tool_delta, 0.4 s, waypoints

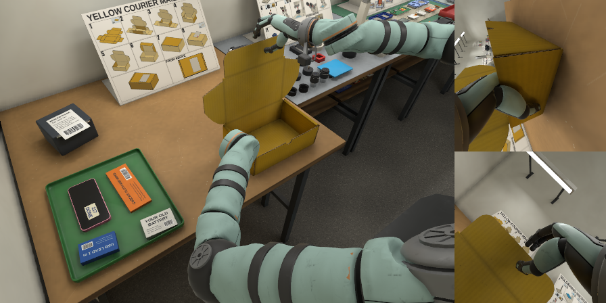R 91 361 736, -49 76 42, -58 -64 50, 31, tips 13 18 104, 18 62 105, 4 63 105. L 23 619 609, -48 71 51, -77 -7 -63, 5, tips 13 -31 104, 17 -49 104, 3 -50 104. Base. Camera 647, 0 72 69, 100 0 0

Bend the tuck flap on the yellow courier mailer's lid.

R500490511501499500491t500504500i500494500m500492500 L503501504500498500495t503485494i500509497m500504499 B500500500
